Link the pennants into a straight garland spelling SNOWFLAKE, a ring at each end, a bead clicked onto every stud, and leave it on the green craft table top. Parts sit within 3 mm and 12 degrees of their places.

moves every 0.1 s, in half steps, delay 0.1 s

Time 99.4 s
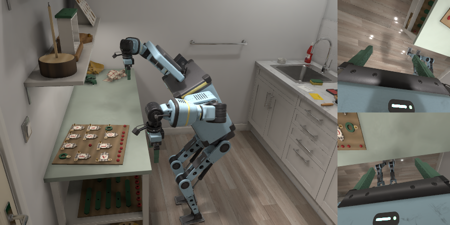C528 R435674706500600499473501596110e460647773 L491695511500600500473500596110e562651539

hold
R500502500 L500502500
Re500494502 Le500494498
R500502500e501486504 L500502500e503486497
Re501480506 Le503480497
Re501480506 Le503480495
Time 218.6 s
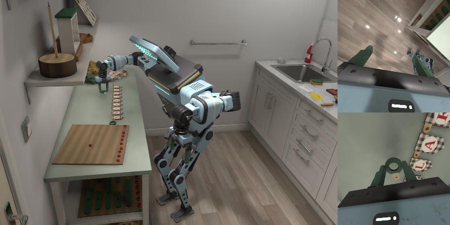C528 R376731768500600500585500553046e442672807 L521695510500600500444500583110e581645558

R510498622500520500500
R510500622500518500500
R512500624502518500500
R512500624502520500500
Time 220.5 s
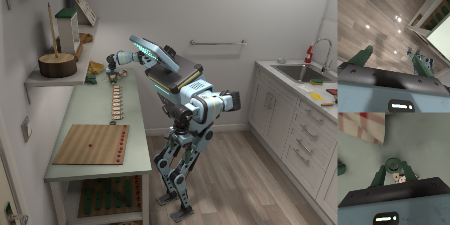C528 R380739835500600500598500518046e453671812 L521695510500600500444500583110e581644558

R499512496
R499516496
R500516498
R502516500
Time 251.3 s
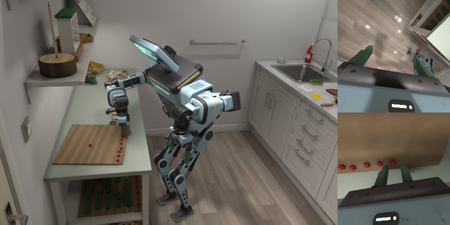C528 R437735620500600500482500598033e410690692 L521695510500600500444500583110e581644558

R499524498
R499530498
R500526498
R502516500
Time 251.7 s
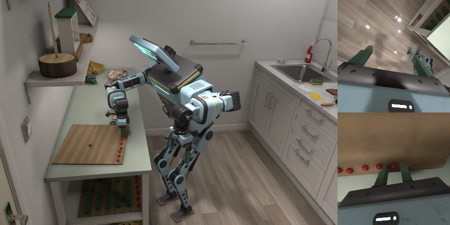C528 R437740620500600500482500598033e410692692 L521695510500600500444500583110e581644558

R500506500
hold
R500500500
R500500500500500502468
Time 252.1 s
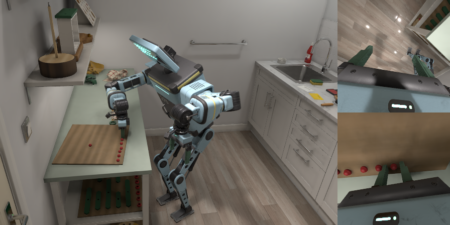C528 R437741620500600500482500598033e410694692 L521695510500600500444500583110e581644558

R500500500
R500500500500500500500
hold
R500498500
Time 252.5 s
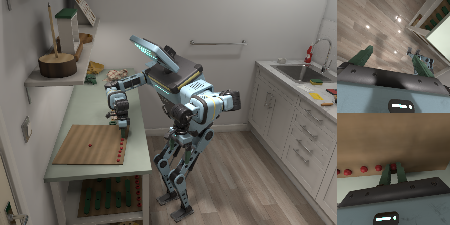C528 R437741620500600500482500598017e410694692 L521695510500600500444500583110e581644558

R500486500
R498472501
R490456514e489472512
R478448532
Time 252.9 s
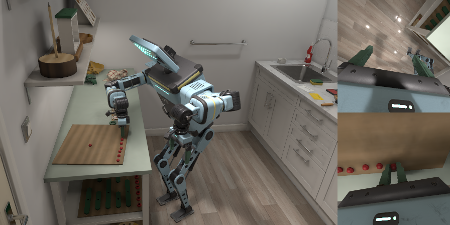C528 R437737620500600500482500598017e410692692 L521695510500600500444500583110e581644558

R454460563
R438484590
R429498602
R428500604e471498614
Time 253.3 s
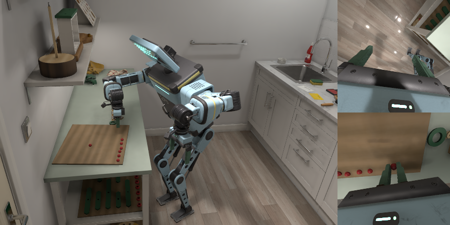C528 R426730635500600499482501598017e403688705 L521695510500600500444500583110e581644558

R428500604e479492616
R428500604
R430500605
R430500607
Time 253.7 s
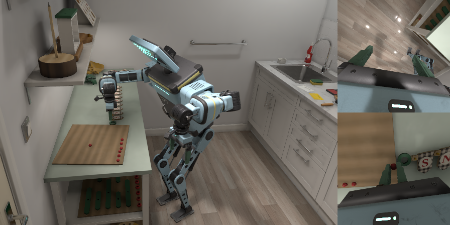C528 R410730657500600499482501598017e398688729 L521695510500600500444500583110e581645558

R432500607
R435500608
R441500609e529484605
R447500613
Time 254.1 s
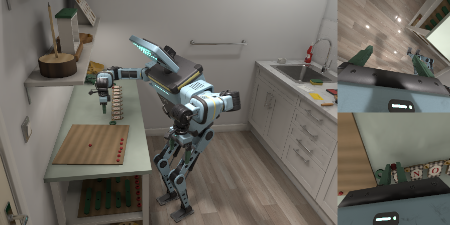C528 R395730680500600499482501598017e400687753 L521695510500600500444500583110e581645558

R452500616
R458502617502500499500
R468500620
R477500624
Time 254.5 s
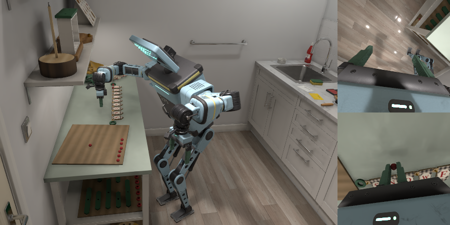C528 R385730704500600500482500598017e409684775 L521695510500600500444500583110e581644558

R489500625
R499500625
R507498625
R514498624
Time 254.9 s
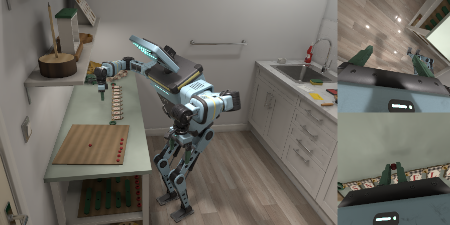C528 R382731731500600500482500598017e423680793 L521694510500600500444500583110e581644558

R516500625
R516500625e585478549
R516500625e583482540
R516500623
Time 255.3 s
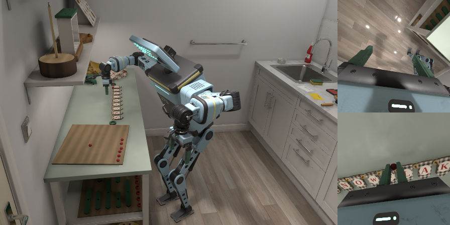C528 R385730758500600500482500598017e442673807 L521694510500600500444500583110e581644558

R518500625
R517500621
R514514604500500498500
R510526578
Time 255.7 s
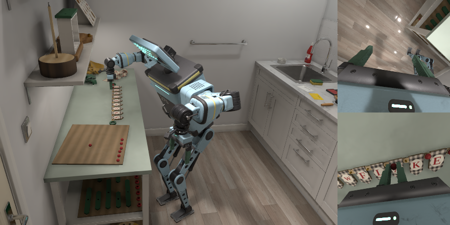C528 R388731784499600499482500598017e458669813 L521695510500600500444500583110e581644558

R506532545e514502503
R503528515e504506501
R500518502e500504500
Re500500500
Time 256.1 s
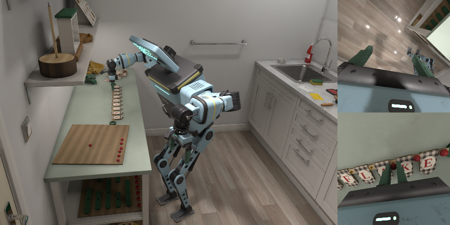C528 R388737792500600500482500598017e461668814 L521695510500600500444500583110e581645558

hold
hold
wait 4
R499506496
R499512494
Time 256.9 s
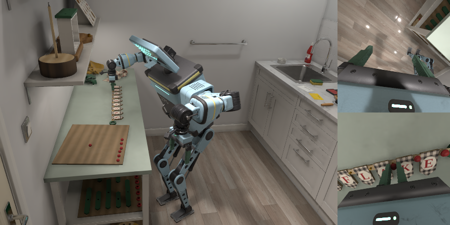C528 R388737792500600500482500598017e461668814 L521695510500600500444500583110e581645558

R501516496
R500516500
R500516500
R500516500
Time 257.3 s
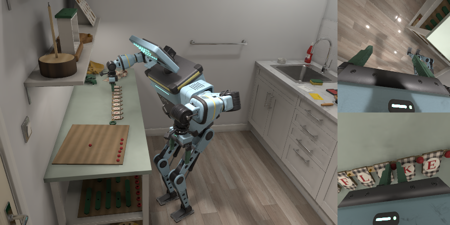C528 R388740791500600500482500598017e460669814 L521695510500600500444500583110e581645558

R500516500
R500522500
hold
hold
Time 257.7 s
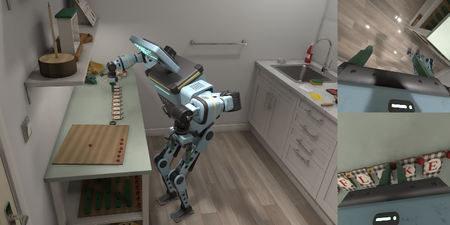C528 R388741791499600500482500598017e460669813 L521695510500600500444500583110e581644558

R500514500
R500506500
R500500500
R500494500
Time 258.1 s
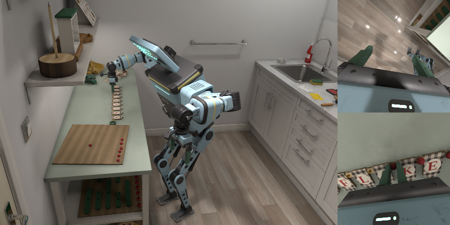C528 R388741791500600500482500598017e460669813 L521695510500600500444500583110e581645558

R500492500
hold
hold
hold
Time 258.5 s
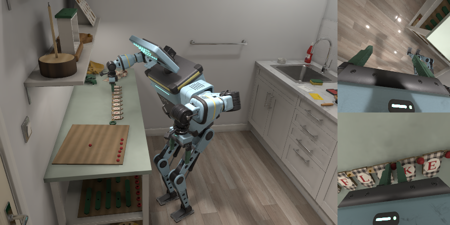C528 R388740791500600500482500598017e460668813 L521694510500600500444500583110e581645558

hold
R500504500
R500506500
hold
R500502500500500500516
hold
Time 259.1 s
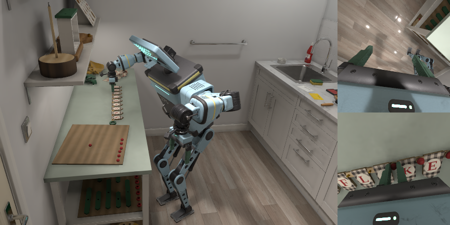C528 R388741791500600500482500598017e460668813 L521694510500600500444500583110e581645558

hold
hold
R500498500
R500486500e507508504
R499470496e504502501
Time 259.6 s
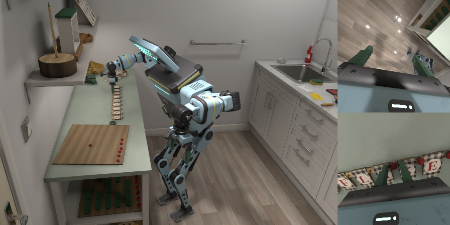C528 R388741791500600500482500598033e460668813 L521695510500600500444500583110e581645558

R497456479e500498500
R496450456e490500498
R488462419e467504492
R485486388500500500500e444510485
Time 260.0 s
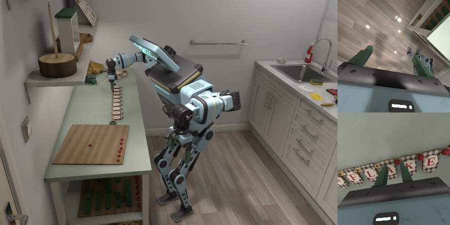C528 R388732787500600500482500598033e460669814 L521694510500600500444500583110e581644558

R483496373e433516480
R483500371e421522471
R485502371e416524464
R483500371
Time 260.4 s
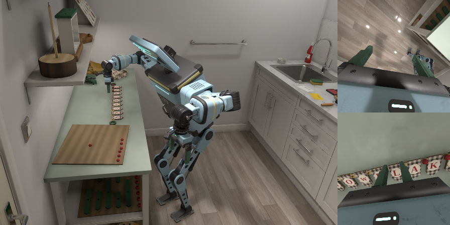C528 R385730761500600500482500598033e446672809 L521695510500600500444500583110e581644558

R483500371
R486500369
R489502372
R493500371e418522421
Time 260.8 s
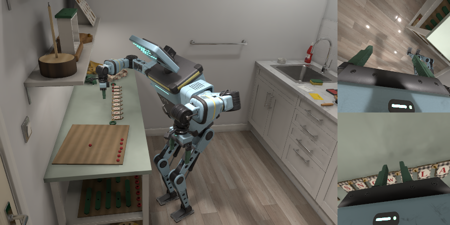C528 R383730734500600500482500598033e427678797 L521694510500600500444500583110e581644558

R502500371500500502500e424518412
R514498372
R528502373
R535502377
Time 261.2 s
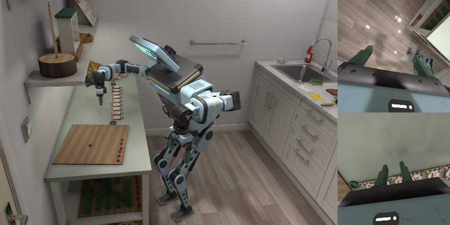C528 R384730706500600500482500598033e411683778 L521694510500600500444500583110e581644558

R541500380e455512403
R547500380e461508396
R555500381e469510396
R558500384e478510394
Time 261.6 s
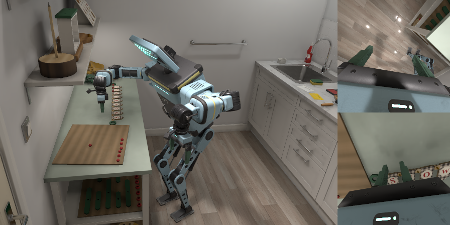C528 R393730680500600501482499598033e401686756 L521695510500600500444500583110e581644558

R562500387e485506390
R565500388e492504385
R567500390498500501500e501506389
R567498390e510504387
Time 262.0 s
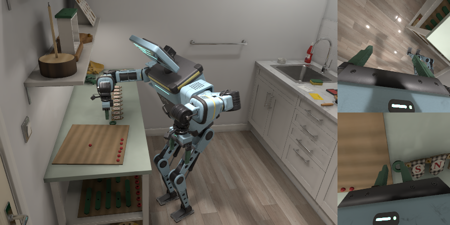C528 R407730656500600501482499598033e398688731 L521695510500600500444500583110e581644558

R569500389e519500383
R569502391e528498383
R569500391e537496387
R566500394e547498390
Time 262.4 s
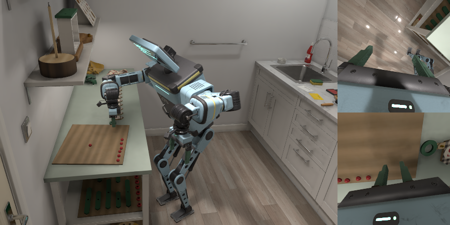C528 R422730633500600500482500598033e403688706 L521695510500600500444500583110e581644558

R559504405e547494406
R549512421
R530520452
R513524478
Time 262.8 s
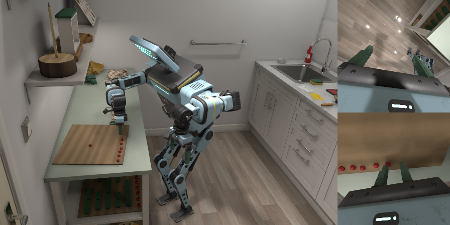C528 R436732613500600501482499598033e413687686 L521695510500600500444500583110e581644558

R501518496
hold
R500500500
hold
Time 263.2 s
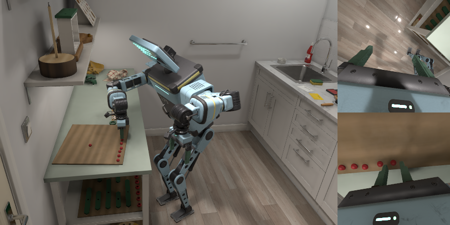C528 R438735610500600500482500598033e415689683 L521694510500600500444500583110e581644558

hold
hold
R500512498
R500524498
